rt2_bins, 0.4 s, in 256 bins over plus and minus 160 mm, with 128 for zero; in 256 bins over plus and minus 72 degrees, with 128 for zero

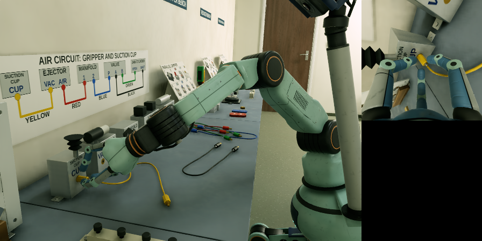R 590 495 54, 82 8 -57, -57 12 -81, 26, tips 0 -20 145, 19 10 146, -19 10 145. Base. Camera 176 1053 371, 28 -92 -26, -96 -29 0

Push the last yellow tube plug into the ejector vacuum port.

0 103 125 147 125 127 142 201 128 128 128 129 129 128 128 129 129 128 128 128
